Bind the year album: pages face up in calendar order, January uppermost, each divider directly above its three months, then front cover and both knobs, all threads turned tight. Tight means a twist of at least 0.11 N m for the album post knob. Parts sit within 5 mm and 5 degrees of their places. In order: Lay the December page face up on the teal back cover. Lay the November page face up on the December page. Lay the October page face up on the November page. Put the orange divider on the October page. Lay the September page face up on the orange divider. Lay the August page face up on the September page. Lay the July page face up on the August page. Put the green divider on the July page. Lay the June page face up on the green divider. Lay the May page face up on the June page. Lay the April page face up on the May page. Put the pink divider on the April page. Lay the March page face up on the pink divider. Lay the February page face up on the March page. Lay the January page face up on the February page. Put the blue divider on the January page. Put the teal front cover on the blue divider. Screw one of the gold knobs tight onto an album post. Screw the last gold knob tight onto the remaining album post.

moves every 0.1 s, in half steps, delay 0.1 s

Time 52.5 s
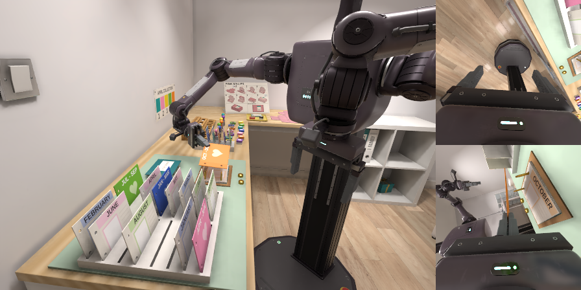C521 R496592469561522424498596526001e510513533 L558566355506598517440490579110e625481323

R502512501502500500500
hold
hold
hold
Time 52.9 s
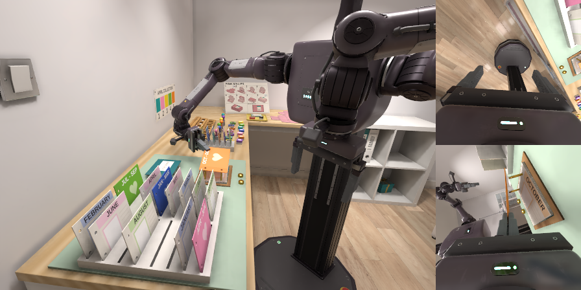C521 R496594469561522424499596527001e509514532 L559566355506598517440490579110e625481323

hold
R504500501
R504504499
R504512499
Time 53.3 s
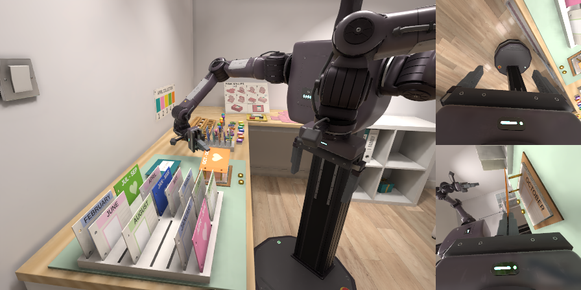C521 R496595469561522424498596527001e509514532 L559566355506598517440490579110e625481323

R504522499
R502526500
R502526501500502500500
R502526500
